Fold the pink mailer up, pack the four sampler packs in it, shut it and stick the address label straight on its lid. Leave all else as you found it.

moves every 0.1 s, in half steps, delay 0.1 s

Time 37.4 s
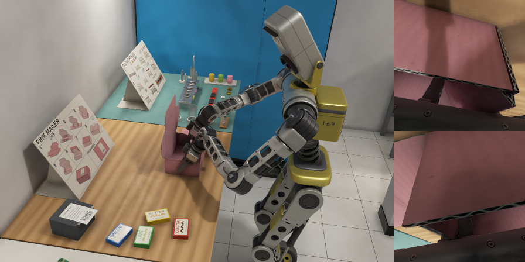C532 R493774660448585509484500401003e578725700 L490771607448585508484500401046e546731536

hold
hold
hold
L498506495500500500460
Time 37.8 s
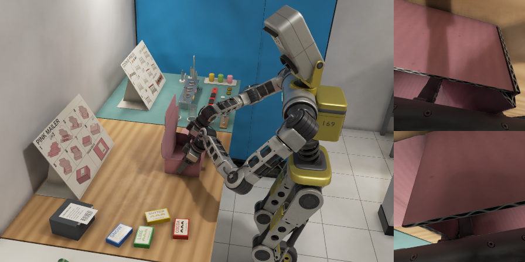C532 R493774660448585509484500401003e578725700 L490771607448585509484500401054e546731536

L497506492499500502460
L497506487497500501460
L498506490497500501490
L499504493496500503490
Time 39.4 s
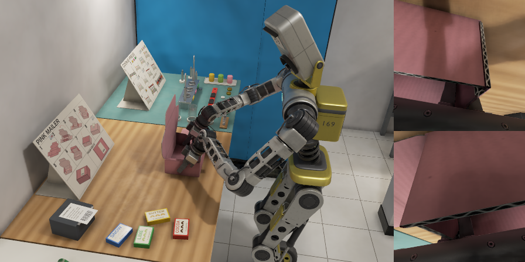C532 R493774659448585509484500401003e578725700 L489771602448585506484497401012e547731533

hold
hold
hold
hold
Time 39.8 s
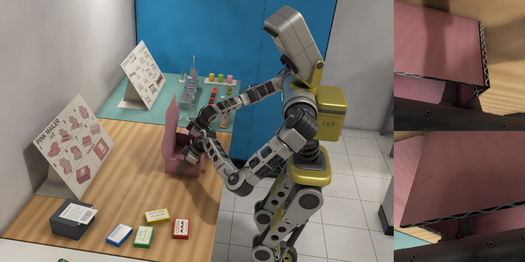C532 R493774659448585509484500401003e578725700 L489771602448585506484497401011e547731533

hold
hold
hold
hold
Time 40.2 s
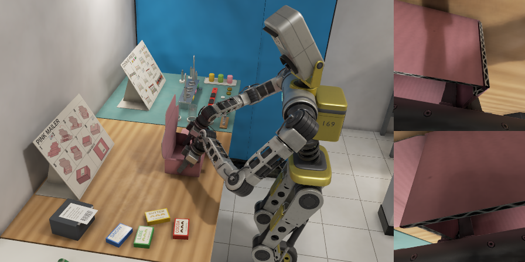C532 R493774659448585509484500401003e578725700 L489771602448585506484497401010e547731533

hold
hold
hold
L499512506496500503506
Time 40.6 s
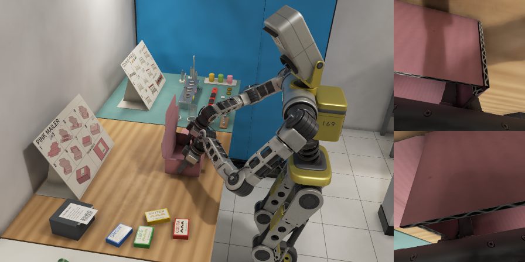C532 R493774659448585509483500401003e578725700 L489771602448585506484496401010e547731533

L499520506
L502528505
L503536504496500498506
L503540504
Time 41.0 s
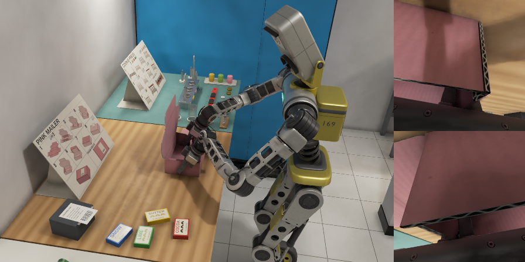C532 R493774660448585509483500401003e578725700 L489771602447584506484496401011e547731533

L500544504
L500540504496500503506
hold
hold
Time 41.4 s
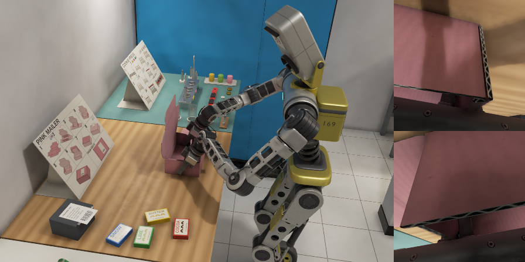C532 R493774660448585509483500401003e578725700 L489773602449586505484496401012e547731534

hold
L498536504497500505513
hold
hold
hold
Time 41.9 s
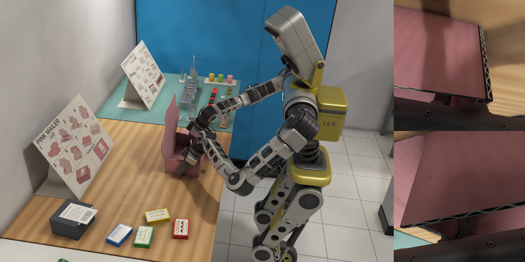C532 R493774660448585509483500401003e578725700 L490773602449586505483496402025e547731534

hold
hold
L498514504504498505484
L500494504509498505500
L498492504
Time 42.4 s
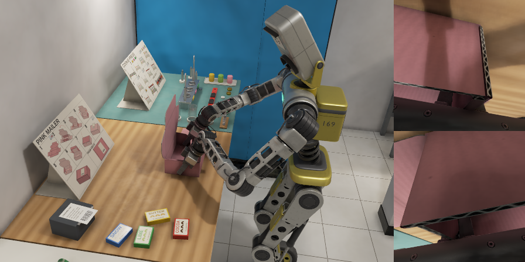C532 R493774660448585509483500401003e578725700 L490772603450586507483499401011e547731534

R500508496 L498494504
R499508484 L495496493
R496508469 L493498478
R493508447 L491498455
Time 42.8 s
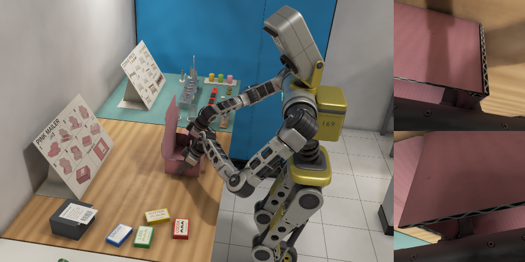C532 R493774658448585509483500401003e577725700 L489772601448585508484499401010e548731532

R492508431 L488498440e508486444
R492508424 L487500433e509482437
R491508426 L487500433
R495508439 L491500448
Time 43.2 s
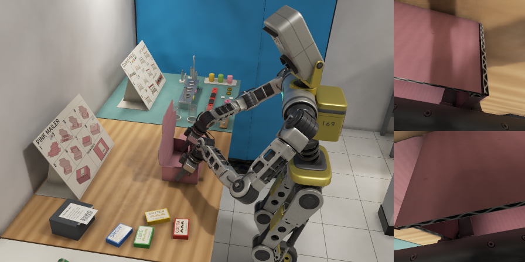C532 R491774644448585509483500401003e572727691 L487772587448585508484499401010e550729521

R497508458 L491498464
R498508477 L495500484
R501508489 L497500496
hold
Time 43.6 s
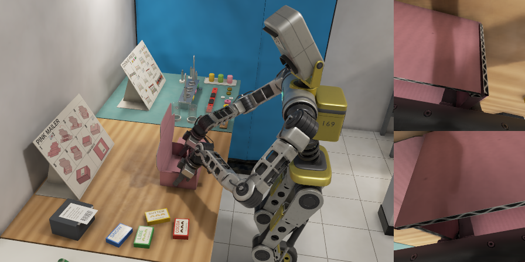C532 R490774638448585509483500401003e569729684 L486772581448585508484500401010e552727514

hold
R503508495500498500540 L499510502496500500500
R505506496500498500540 L500520500490500502500
R511494496500498500527 L501518498497500501500
R521474497 L501518498505498498500
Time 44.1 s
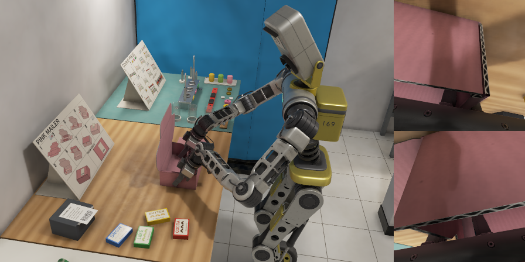C532 R490774637448585509483500401043e568729684 L486772581447585506484497401010e551727515

R530444502501500498500e501486525
R538424508498500495500e497478532 L501516498
R535430533496498491500
R527450561492498489500 L501516498500500500500
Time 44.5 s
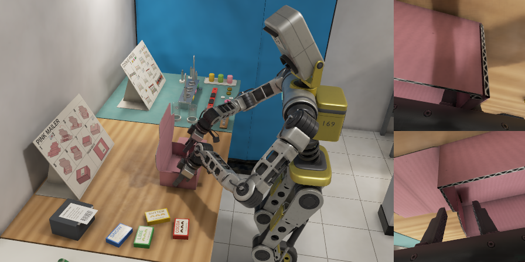C532 R497763637449586508484500401046e569726689 L486772581448585508484500401010e552727515

R515482593491500491500
R508512612489500495500
R504536612488500496500
R505552601490500497500
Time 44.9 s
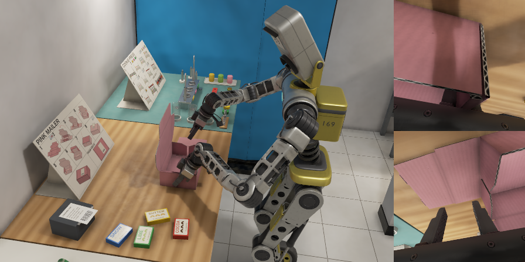C532 R501758656455589502485494401046e578722703 L486772581448585509484500401009e552727514

R506566572
R504570545
R502556519
R499534502
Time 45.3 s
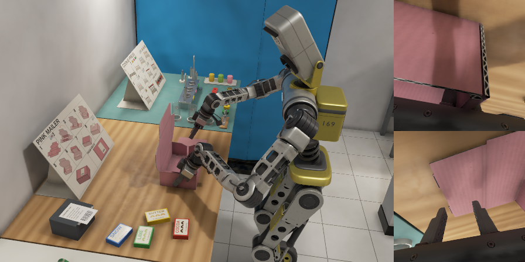C532 R502771672456590497485490402046e588722710 L486772581448585509484500401009e552727514

R496516482
R496504473e488504492
R495498475496500500500
R496488487493498501500
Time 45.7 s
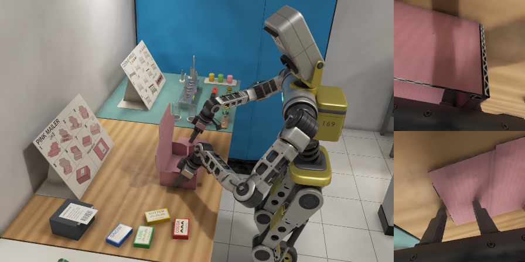C532 R502775670455590498484491402047e588723709 L486772581448585509484500401009e552727515

R496474487492498503500
R497462483
R495456475493500501500
R493452465491500500500
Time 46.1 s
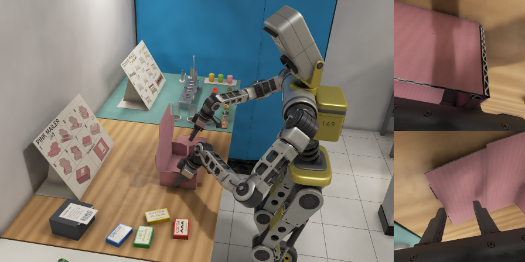C532 R502770670455589496484488402048e587722710 L486772581448585508485500401010e552727515

R492454453490498502500
R492460444490498502500
R491470439491498500500
R490476441493500501500
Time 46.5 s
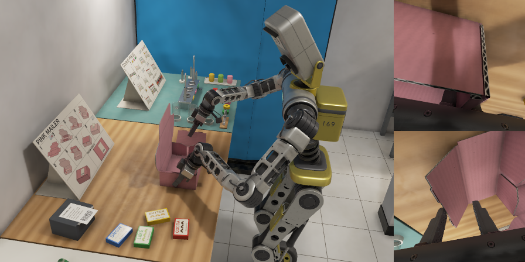C532 R500761662454589492485483403047e584721708 L486772580448585508485500401010e552727515

R491488439493500501500
R491498451493498501500
R501498516
R512496587496500500500
